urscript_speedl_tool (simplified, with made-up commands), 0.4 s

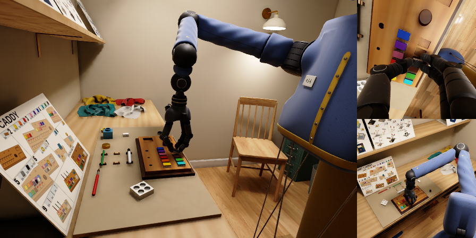R 15 360 781, -1 100 0, 84 1 54, 17, tips 0 -19 176, 15 19 177, -15 20 178. Base. Camera 1237, 2 30 96, 100 -8 0

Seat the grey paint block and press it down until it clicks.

speedl(in_tool([0.001, 0.000, -0.013, 0.00, 0.00, 0.00]), a=5)
rq_move(227)
set_thumb([0.000, -0.002, 0.002])
set_index([0.000, 0.003, 0.001])
set_middle([0.000, 0.006, 0.003])
set_base([0.000, 0.000, 0.000])
